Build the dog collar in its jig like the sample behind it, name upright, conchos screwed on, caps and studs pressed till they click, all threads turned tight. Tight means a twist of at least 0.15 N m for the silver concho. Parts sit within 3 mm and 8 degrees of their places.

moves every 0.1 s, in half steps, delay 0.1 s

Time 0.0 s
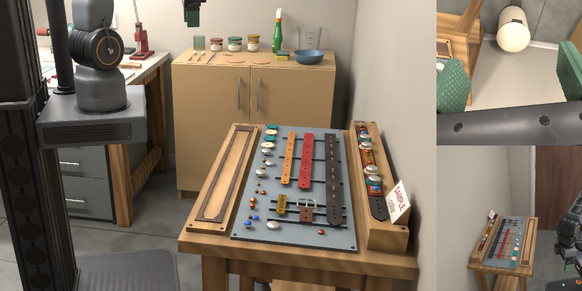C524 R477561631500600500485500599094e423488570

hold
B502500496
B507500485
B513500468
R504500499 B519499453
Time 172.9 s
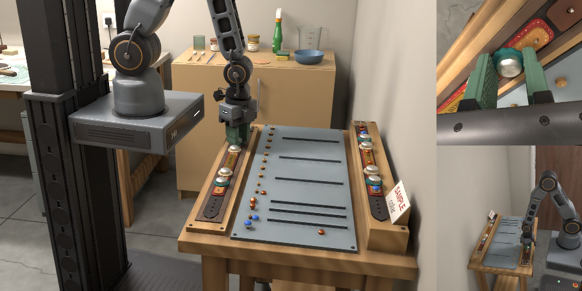C524 R511626539500600500567500574030e481497545

R500500500500388500500
R500500500500386500500
R500500500500388500500
R500500500500388500500
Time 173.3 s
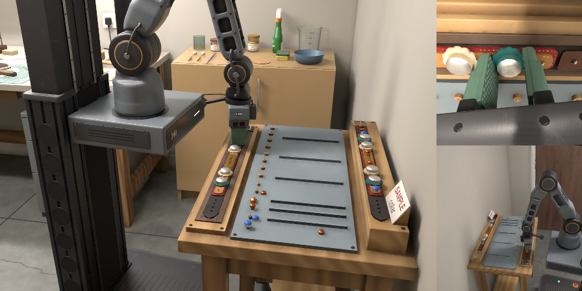C524 R511626539500600500489500599030e481497545

R500500500500388500500
R500500500500388498500
R500500500500388498500
R500498500500388500500
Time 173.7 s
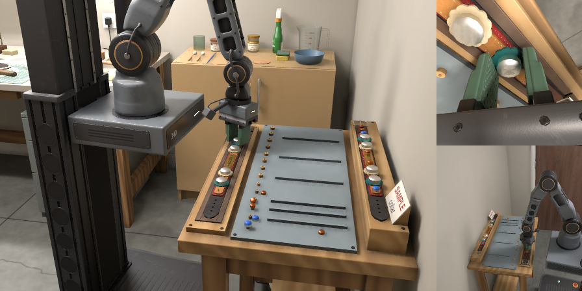C524 R511626539501600500419500558030e481497545

R500498500500388500500
R500500500500388500500
R500500498500386500500
R500500500500388500500
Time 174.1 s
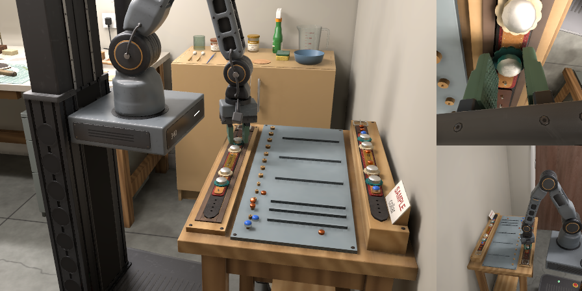C524 R511626539500600500403500478030e481497545

R500500500500396500484
R500500500500434500500
R500500500500476500500
hold
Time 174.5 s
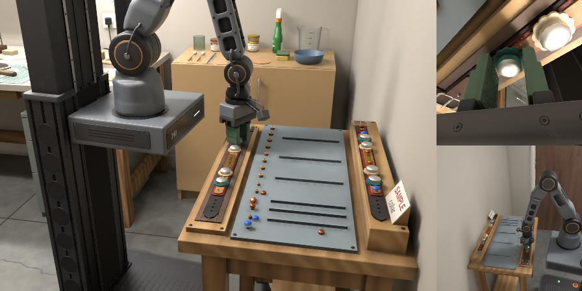C524 R511626539500600500433500426025e481497545

hold
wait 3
R500500500500548500500
R500500500500594500500
R500500500500612500500
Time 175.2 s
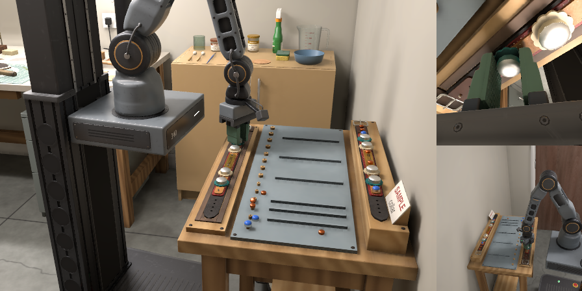C524 R511626539500600500424500436023e481497545

R500500500500612500500
R500500500500612500500
R500500500500612500500
R500500500500612500500
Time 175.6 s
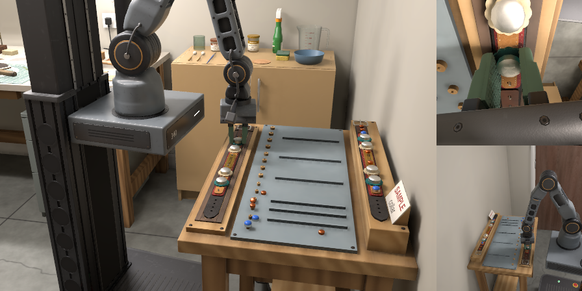C524 R511626539500600500401500514023e481497545

R500500500500612500500
R500500500500614500500
R500500500500612500500
R500500500500612500500
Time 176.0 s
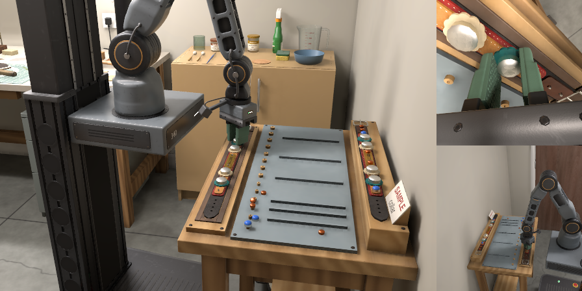C524 R511626539501600500445500584023e481497545

R500500500500612500500
R500500500500612500500
R500500500500612500500
R500500500500614500500
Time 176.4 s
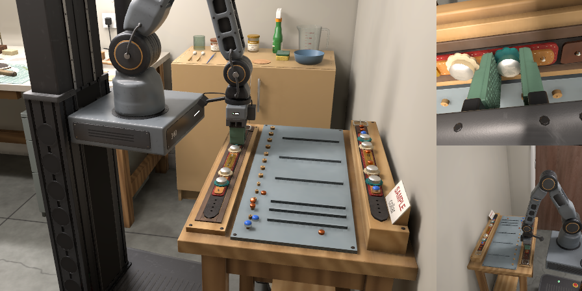C524 R511626539501600500526500597023e481497545

R500500500500614500500
R500500500500614500500
R500500500500612500500
R500500500502612500500
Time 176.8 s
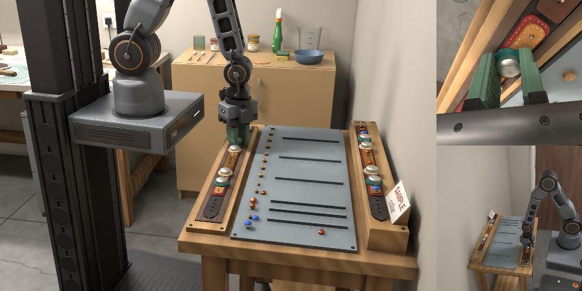C524 R511626539500600500590500544023e481497545

R500500500502612500500
R500502500500612500500
R500502500500614500500
R500502500500614500500
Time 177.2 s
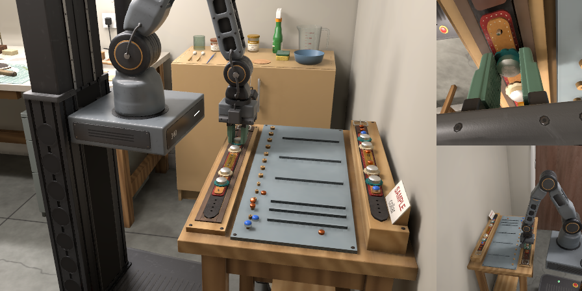C524 R511626539500600500592500462023e481497545

R500502500500612500500
R500502500500612500500
R500502500500604500510
R500502500500564500506
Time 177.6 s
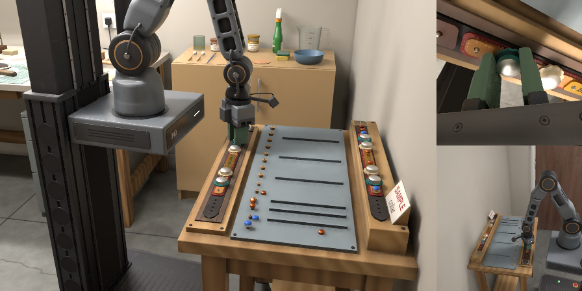C524 R511626539500600500532500405023e481497545

R500500500500524500500
hold
R500500500500490500500
R500500500500450500500
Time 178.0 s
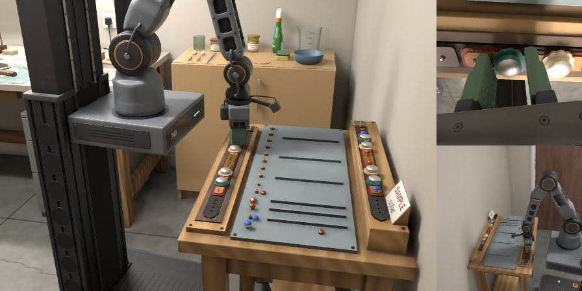C524 R511626539501600500503500400033e481497545

R500500500500408500500
R500500500500388500500
R500500500500384500500
R500500500500384500500
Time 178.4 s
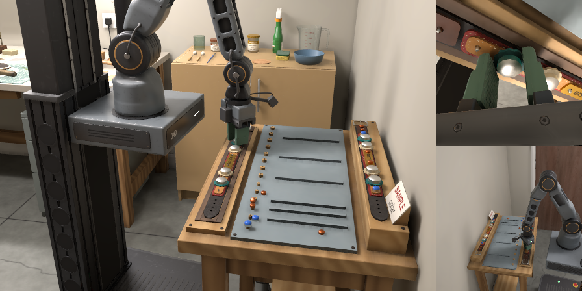C524 R511626539500600500557500418029e481497545

R500500500500386500500
R500500500500384500500
R500500500500384500500
R500500500500384500500
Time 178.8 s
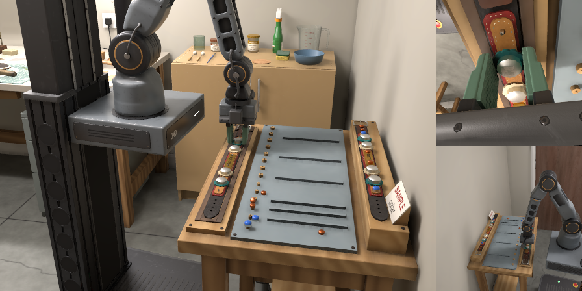C524 R511626539500600500600500491029e481497545

R500500500500384500500
R500500500500384500500
R500500500500384500500
R500498500500386500500
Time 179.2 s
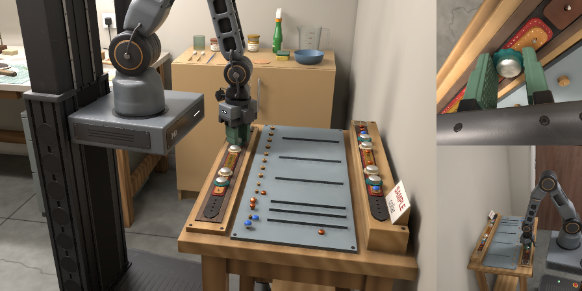C524 R511626539500600500571500571029e482497545

R500498500500386500500
R498500500500384500500
R500500500500382500500
R500500500500384500500
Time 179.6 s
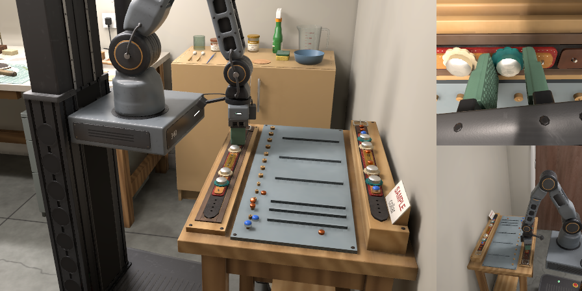C524 R511626539500600500503500600029e481497545

R500500500500394500484
R500500500500434500500
R500500500500476500500
hold
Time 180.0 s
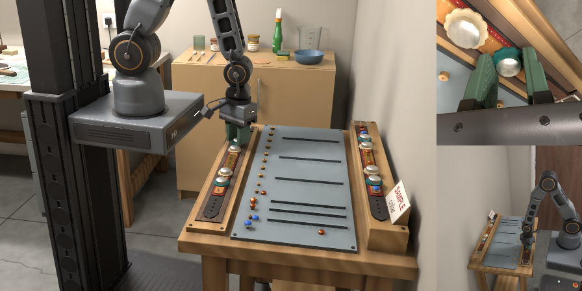C524 R511626539500600500428500569027e481497545

hold
hold
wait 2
R500500500500542500500
R500500500500584500500
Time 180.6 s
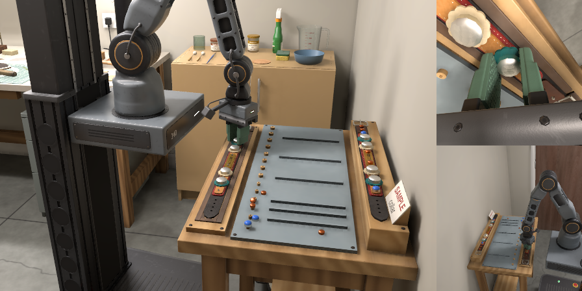C524 R511626539500600500427500568023e481497545

R500500500500600500500
R498500500500600500500
R498500500500602500500
R498500500500600500500
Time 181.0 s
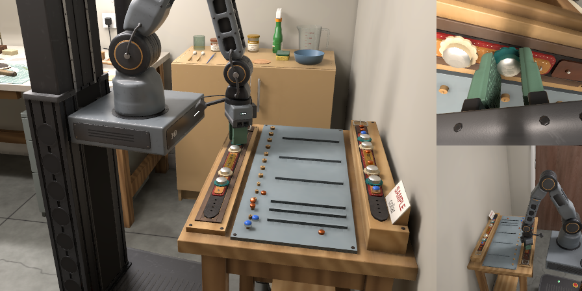C524 R511626539501600500487500599023e481497545

R498500500500600502500
R498500500500600502500
R498500500500602500500
R498500500500602500500
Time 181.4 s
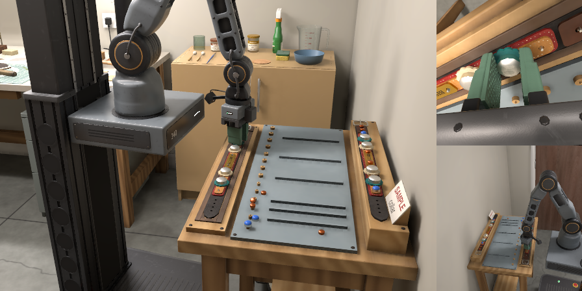C524 R511626539500600500559499581023e481497545

R498500500500602502500
R500500500500602502500
R500500500500600500500
R500500500500598500500
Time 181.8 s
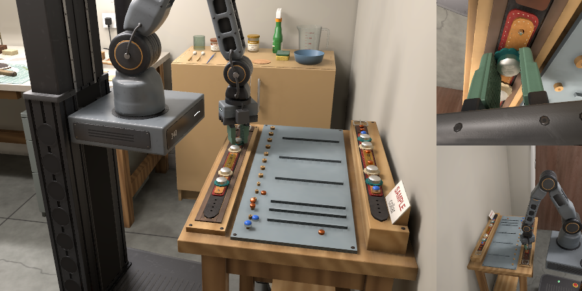C524 R511626539500600500599500517023e481497545

R500500500500590500500
R500500500500576500500
R500500500500570500500
R500500500500564500500
